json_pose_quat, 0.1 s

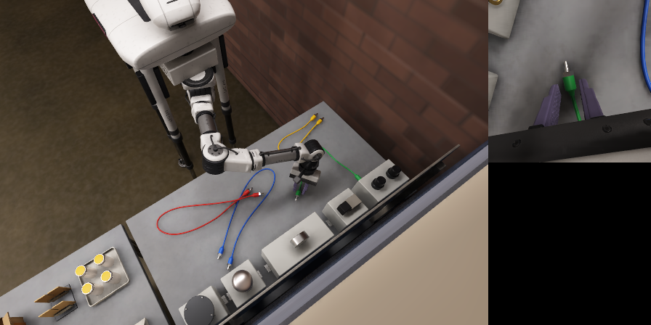R 764 136 34, 18 -28 -94, -83 -55 0, 28. Base. Camera 1042 -269 1177, -40 22 -89, 55 83 -5
{"arm": {"position": [0.764, 0.136, 0.034], "rotation": [0.082, 0.868, -0.467, 0.151], "gripper": 0.028}, "base": [0.000, 0.000, 0.000]}

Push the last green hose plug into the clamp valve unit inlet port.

{"arm": {"position": [0.767, 0.130, 0.017], "rotation": [0.082, 0.868, -0.467, 0.150]}}
